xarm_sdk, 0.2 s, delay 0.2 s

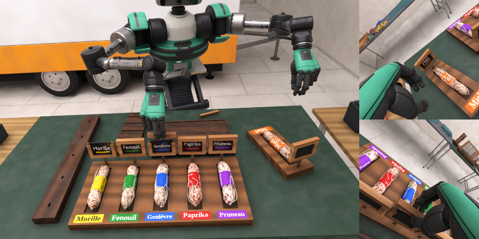R 642 -230 985, 1 -2 -100, 96 -28 1, 9, tips 15 34 124, 24 58 125, 6 58 125, -10 43 56, -22 42 50. L 631 268 1049, 1 0 -100, -96 27 -1, 23, tips 15 -28 124, 24 -66 125, 6 -66 125, -10 -40 66, -22 -39 60. Base. Camera 1283 -312 1485, -80 18 -57, 26 96 -5
right.set_servo_cartesian([642.3, -230.5, 985.1, 179.3, 1.0, 73.8])
right.set_gripper_position(75)
right.move_thumb(15.3, 34.4, 124.3)
right.move_index(23.6, 58.2, 125.3)
right.move_middle(6.1, 57.7, 125.3)
right.move_ring(-10.0, 43.4, 55.6)
right.move_little(-22.0, 41.9, 50.4)
left.set_servo_cartesian([630.5, 268.1, 1048.6, -179.6, -0.1, -105.4])
left.set_gripper_position(207)
left.move_thumb(14.7, -27.8, 124.0)
left.move_index(23.7, -66.2, 125.2)
left.move_middle(6.1, -66.0, 125.2)
left.move_ring(-9.8, -40.4, 66.1)
left.move_little(-21.6, -39.2, 59.6)
base.move(0.0, 0.0, 0.0)

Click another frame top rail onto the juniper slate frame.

right.set_servo_cartesian([642.1, -231.7, 982.4, 178.7, 0.0, 74.8])
right.set_gripper_position(0)
right.move_thumb(18.1, 56.8, 115.3)
right.move_index(21.6, 47.0, 121.2)
right.move_middle(5.5, 46.7, 120.2)
right.move_ring(-10.2, 43.7, 55.4)
right.move_little(-21.6, 41.9, 50.3)
left.set_servo_cartesian([630.4, 268.5, 1048.5, -179.7, -0.1, -105.4])
left.set_gripper_position(206)
left.move_thumb(15.2, -28.0, 124.0)
left.move_index(23.6, -66.3, 125.2)
left.move_middle(5.4, -65.3, 125.1)
left.move_ring(-9.8, -40.4, 66.2)
left.move_little(-21.4, -39.2, 59.6)
